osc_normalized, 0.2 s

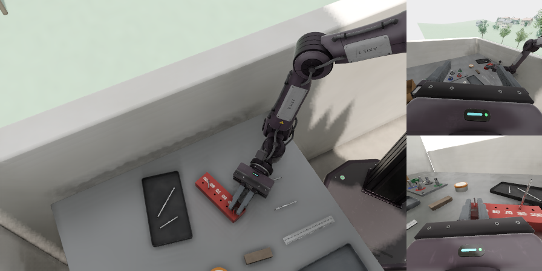R 486 -509 860, 99 -11 -10, -11 -99 0, 15. L 476 104 1210, 30 -95 -7, -95 -30 -2, 110. Camera 830 -417 1867, -44 -24 -87, -46 89 -1

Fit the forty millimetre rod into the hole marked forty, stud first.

[-0.039, 0.003, 0.045, 0.000, 0.000, 0.000, 0.73, 0.000, 0.000, 0.000, 0.000, 0.000, 0.000, -1.00]
